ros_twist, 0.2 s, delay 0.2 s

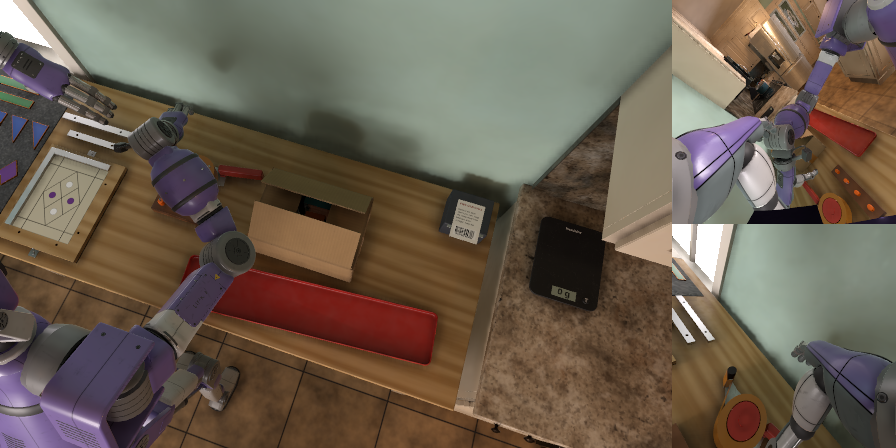R 584 32 215, 0 0 -100, 94 35 0, 96, tips 15 -35 108, 21 127 109, 4 128 111, -13 129 106. L 488 122 456, 14 -13 -98, 14 98 -11, 96, tips 15 34 108, 21 -127 109, 4 -128 110, -13 -128 107. Base. Camera 158 -530 1219, 32 10 -94, 32 -95 1

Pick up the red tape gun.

right_twist: {linear: {x: -0.005, y: 0.006, z: -0.197}, angular: {x: 0.00, y: 0.00, z: 0.00}}
right_gripper: {position: 0.096}
right_thumb: {thumb_x: 0.000, thumb_y: 0.000, thumb_z: 0.000}
right_index: {index_x: 0.000, index_y: -0.009, index_z: 0.008}
right_middle: {middle_x: 0.000, middle_y: -0.007, middle_z: 0.005}
right_ring: {ring_x: 0.000, ring_y: -0.008, ring_z: 0.007}
left_twist: {linear: {x: 0.000, y: 0.000, z: 0.000}, angular: {x: 0.00, y: 0.00, z: 0.00}}
left_gripper: {position: 0.096}
left_thumb: {thumb_x: 0.000, thumb_y: -0.007, thumb_z: 0.005}
left_index: {index_x: 0.000, index_y: 0.047, index_z: 0.023}
left_middle: {middle_x: 0.000, middle_y: 0.043, middle_z: 0.022}
left_ring: {ring_x: 0.000, ring_y: 0.045, ring_z: 0.021}
cmd_vel: {linear: {x: 0.000, y: 0.000}, angular: {z: 0.00}}
